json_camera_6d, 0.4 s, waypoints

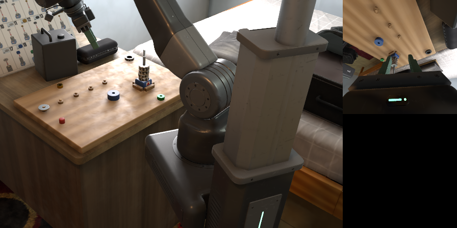R -266 -248 1432, 35 71 61, -28 -54 79, 46. Base. Camera 797, 6 -83 -55
{"arm": {"position": [-0.266, -0.248, 1.432], "rotation": [-0.892, 0.451, -0.008, -0.281, -0.543, 0.791], "gripper": 0.046}, "base": [0.000, 0.000, 0.000]}

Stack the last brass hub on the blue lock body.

{"arm": {"position": [-0.325, -0.254, 1.406], "rotation": [-0.684, 0.661, -0.308, -0.686, -0.441, 0.579], "gripper": 0.046}, "base": [0.000, 0.000, 0.000]}
